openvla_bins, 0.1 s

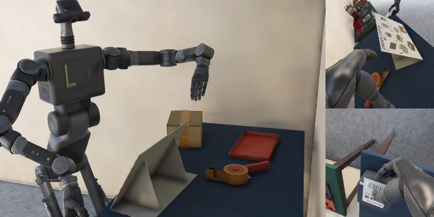R -277 392 1302, 62 43 -65, -23 90 38, 26, tips 15 26 124, 24 67 125, 6 67 125, -10 40 66, -21 39 60. L 164 -60 1822, 3 96 27, 31 -26 91, 96, tips 15 23 117, 21 -117 118, 4 -117 119, -12 -118 115, -28 -112 97. Base. Camera 1592, -4 -95 -30

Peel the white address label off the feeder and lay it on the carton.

128 128 128 128 128 128 58 128 130 128 128 126 128 128 126 128 128 128 128 128 128 128 128 128 128 128 128 128 255 128 128 128 128 128 128 128 128 128 128 128 128 128 128 128 128 128 128
